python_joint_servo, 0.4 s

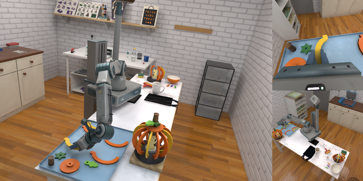R joints 67 73 18 61 -63 84 -40, 241 -591 50, -75 -16 -64, -21 98 0, 19. Torso joints 567. Base. Camera 893 -1174 738, -45 81 -38, 85 52 11
arm.servo_j([1.162, 1.269, 0.309, 1.068, -1.108, 1.459, -0.702])
arm.gripper.move(0.019)
torso.move(0.567)
base.move(0.000, 0.000, 0.000)

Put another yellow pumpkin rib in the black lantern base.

arm.servo_j([1.203, 1.022, 0.345, 1.481, -1.092, 1.412, -0.536])
arm.gripper.move(0.000)
